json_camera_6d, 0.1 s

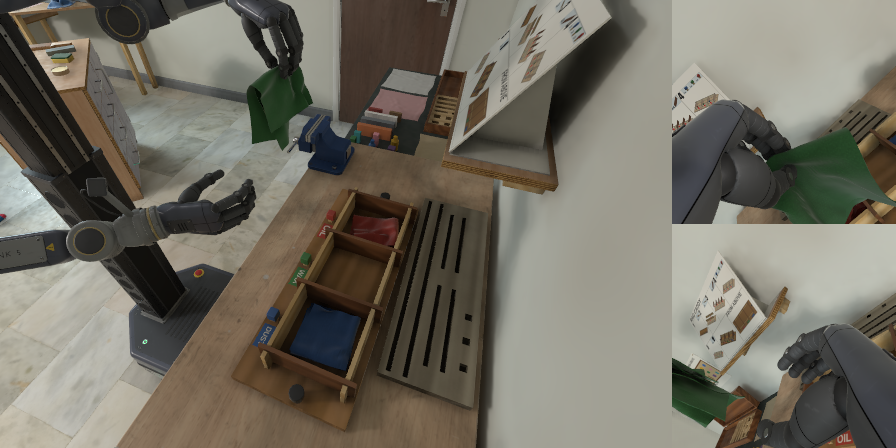R -193 -80 615, 47 -66 58, 88 35 -31, 53, tips 15 13 124, 21 81 126, 4 81 125, -12 81 122, -28 83 109. L -103 -281 603, 24 78 58, -78 -20 59, 0, tips 15 -44 122, 20 -59 125, 4 -58 125, -13 -54 122, -28 -56 109. Base. Camera 720, 1 -68 -74
{"right": {"position": [-0.193, -0.080, 0.615], "rotation": [0.000, -0.658, -0.753, 0.882, 0.355, -0.310], "gripper": 0.053, "thumb": [0.015, 0.013, 0.124], "index": [0.021, 0.081, 0.126], "middle": [0.004, 0.081, 0.125], "ring": [-0.012, 0.081, 0.122], "little": [-0.028, 0.083, 0.109]}, "left": {"position": [-0.103, -0.281, 0.603], "rotation": [-0.579, 0.598, -0.555, -0.778, -0.201, 0.595], "gripper": 0.000, "thumb": [0.015, -0.044, 0.122], "index": [0.020, -0.059, 0.125], "middle": [0.004, -0.058, 0.125], "ring": [-0.013, -0.054, 0.122], "little": [-0.028, -0.056, 0.109]}, "base": [0.000, 0.000, 0.000]}

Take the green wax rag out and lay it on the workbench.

{"right": {"position": [-0.188, -0.090, 0.612], "rotation": [-0.007, -0.653, -0.757, 0.874, 0.364, -0.322], "gripper": 0.052, "thumb": [0.015, 0.013, 0.124], "index": [0.021, 0.081, 0.126], "middle": [0.004, 0.082, 0.125], "ring": [-0.012, 0.082, 0.122], "little": [-0.028, 0.084, 0.109]}, "left": {"position": [-0.098, -0.289, 0.603], "rotation": [-0.512, 0.632, -0.582, -0.820, -0.155, 0.552], "gripper": 0.000, "thumb": [0.017, -0.055, 0.117], "index": [0.021, -0.049, 0.122], "middle": [0.004, -0.055, 0.123], "ring": [-0.013, -0.054, 0.122], "little": [-0.028, -0.057, 0.109]}, "base": [0.000, 0.000, 0.000]}
